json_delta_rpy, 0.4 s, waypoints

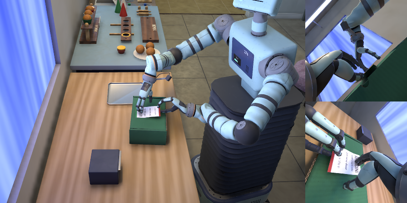R 572 -6 102, -7 -6 -100, 77 63 -10, 67, tips 13 0 104, 18 79 105, 3 79 106. L 514 45 114, 83 -30 -47, -43 21 -88, 21, tips 12 -23 105, 18 -55 105, 3 -56 105. Base. Camera 922 1094 989, -26 -76 -60, -95 30 4

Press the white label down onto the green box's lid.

{"right": {"position": {"x": 0.0, "y": 0.1, "z": -5.6}, "rotation": {"roll": -0.5, "pitch": 1.1, "yaw": 0.1}, "grip": 0.88, "thumb": {"thumb_x": -0.1, "thumb_y": 0.0, "thumb_z": 0.0}, "index": {"index_x": 0.1, "index_y": 0.1, "index_z": 0.0}, "middle": {"middle_x": 1.0, "middle_y": 8.0, "middle_z": 1.0}}, "left": {"position": {"x": -21.8, "y": 10.0, "z": 2.3}, "rotation": {"roll": 0.0, "pitch": 0.1, "yaw": 0.0}, "grip": 0.26, "thumb": {"thumb_x": 0.1, "thumb_y": 0.0, "thumb_z": 0.0}, "index": {"index_x": 0.0, "index_y": -0.1, "index_z": 0.0}, "middle": {"middle_x": 0.0, "middle_y": 0.7, "middle_z": 0.1}}, "base": {"forward": 0.1, "left": 0.0, "turn_left": 0.0}}
